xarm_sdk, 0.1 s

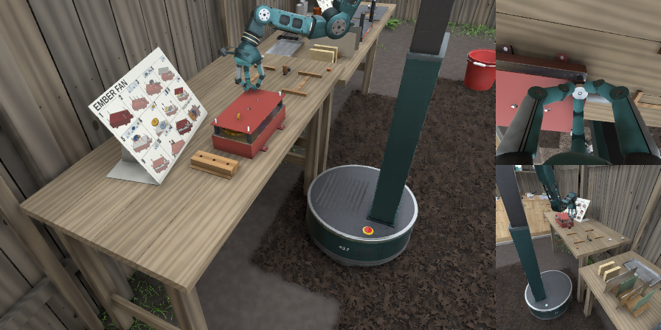R 426 306 939, 0 1 -100, -37 -93 -1, 18, tips 0 -15 151, 16 9 152, -16 9 151. Base. Camera -153 1335 1543, 39 -66 -64, -88 -46 -6
arm.set_servo_cartesian([425.9, 305.6, 939.2, -179.7, 0.1, -21.6])
arm.set_gripper_position(101)
arm.move_thumb(0.0, -14.7, 151.4)
arm.move_index(16.2, 9.3, 152.1)
arm.move_middle(-15.5, 9.0, 151.0)
base.move(0.0, 0.0, 0.0)

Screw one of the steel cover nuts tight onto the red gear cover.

arm.set_servo_cartesian([425.4, 303.8, 940.1, -179.7, 0.1, -36.1])
arm.set_gripper_position(15)
arm.move_thumb(1.0, 8.3, 137.4)
arm.move_index(-14.9, -10.7, 128.0)
arm.move_middle(12.5, -4.0, 132.0)
